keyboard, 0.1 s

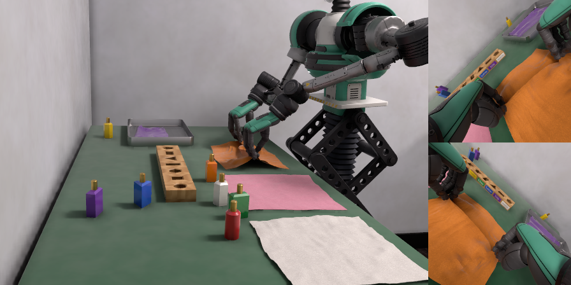R 107 327 1388, 1 100 -4, -92 -1 -39, 0, tips 16 45 120, 22 50 126, 3 46 123, -12 47 121, -28 49 109. L 135 327 1195, 0 100 3, 100 1 -3, 0, tips 21 -45 121, 22 -55 125, 5 -38 120, -13 -47 122, -28 -49 109. Base. Camera 370, 1 24 97, 100 -5 0

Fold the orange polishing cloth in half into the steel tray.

R> r1 L> r1
